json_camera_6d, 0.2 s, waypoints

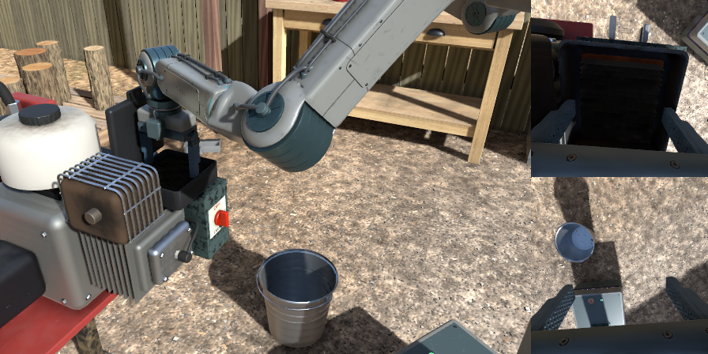R 368 -476 1414, 1 87 50, 85 -26 45, 110. L -197 -27 967, -2 86 51, 90 24 -37, 105. Camera 1381, 0 -87 -50
{"right": {"position": [0.368, -0.476, 1.414], "rotation": [-0.519, -0.424, 0.742, 0.855, -0.264, 0.447], "gripper": 0.110}, "left": {"position": [-0.197, -0.027, 0.967], "rotation": [0.445, -0.450, 0.774, 0.896, 0.242, -0.373], "gripper": 0.105}}

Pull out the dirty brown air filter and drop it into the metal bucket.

{"right": {"position": [0.368, -0.476, 1.414], "rotation": [-0.519, -0.425, 0.742, 0.855, -0.263, 0.447], "gripper": 0.110}, "left": {"position": [-0.197, -0.015, 0.972], "rotation": [0.449, -0.450, 0.772, 0.893, 0.253, -0.372], "gripper": 0.105}}
